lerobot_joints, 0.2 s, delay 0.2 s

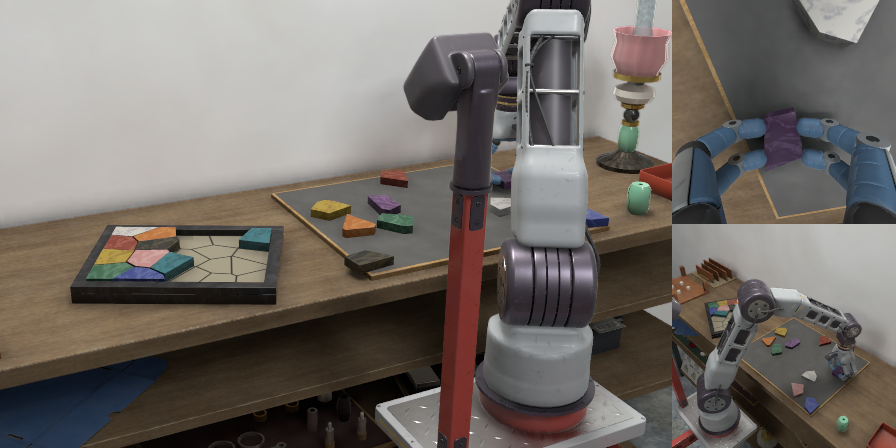R joints 30 21 101 0 58 -107, 777 -263 22, 0 0 -100, 23 97 0, 29, tips 19 -24 130, 18 20 130, -18 26 129, -18 -27 130. Torso joints 176. Camera -587 785 620, 83 -41 -38, -44 -90 1
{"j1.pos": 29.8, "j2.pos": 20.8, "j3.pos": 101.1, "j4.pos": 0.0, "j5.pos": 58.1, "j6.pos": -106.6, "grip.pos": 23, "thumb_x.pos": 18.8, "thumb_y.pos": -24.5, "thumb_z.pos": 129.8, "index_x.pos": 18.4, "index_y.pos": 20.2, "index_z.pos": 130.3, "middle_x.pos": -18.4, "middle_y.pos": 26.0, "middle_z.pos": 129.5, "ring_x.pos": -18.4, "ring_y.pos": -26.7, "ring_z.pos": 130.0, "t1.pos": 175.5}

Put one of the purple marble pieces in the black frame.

{"j1.pos": 26.6, "j2.pos": 16.0, "j3.pos": 102.8, "j4.pos": 0.0, "j5.pos": 61.2, "j6.pos": -94.0, "grip.pos": 11, "thumb_x.pos": 18.6, "thumb_y.pos": -15.5, "thumb_z.pos": 125.4, "index_x.pos": 18.4, "index_y.pos": 4.4, "index_z.pos": 121.8, "middle_x.pos": -18.4, "middle_y.pos": 11.1, "middle_z.pos": 123.2, "ring_x.pos": -18.4, "ring_y.pos": -10.7, "ring_z.pos": 123.8, "t1.pos": 175.5}
